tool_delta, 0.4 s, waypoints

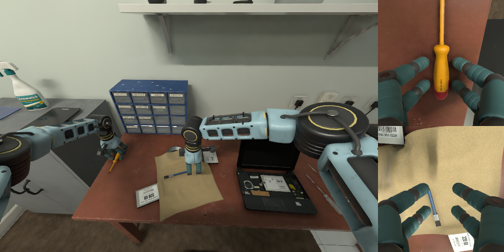R 16 498 323, 0 100 1, 10 1 -99, 30, tips 19 -23 131, 19 23 131, -19 23 131, -19 -23 131. L -382 564 441, 1 100 0, -100 1 2, 30, tips 19 23 131, 19 -24 131, -19 -24 131, -19 24 131. Base. Camera 581, 0 63 77, 100 0 0

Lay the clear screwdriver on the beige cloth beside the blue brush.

R622543503499500541501t500500500i500500500m500500500r500500500 L499500501500500500486t500493500i500508500m500508500r500492500 B500500500
